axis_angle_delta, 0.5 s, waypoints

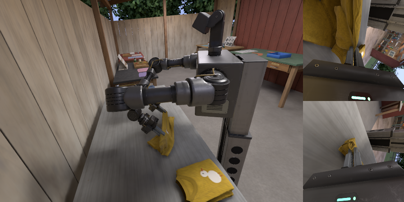R 368 -153 67, -76 -1 -65, -65 -1 76, 4. L 312 174 116, -76 -1 -65, -65 -1 76, 5. Base. Camera 146 820 680, 28 -85 -45, -96 -27 -9

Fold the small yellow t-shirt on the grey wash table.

right position: 1.2 -0.2 -1.0; rotation: -0.07 -0.99 -0.08 1.0; gripper: 0.0
left position: 2.8 0.3 -2.0; rotation: 0.11 -0.98 -0.14 1.0; gripper: 0.0
base: 0.0 0.0 0.0
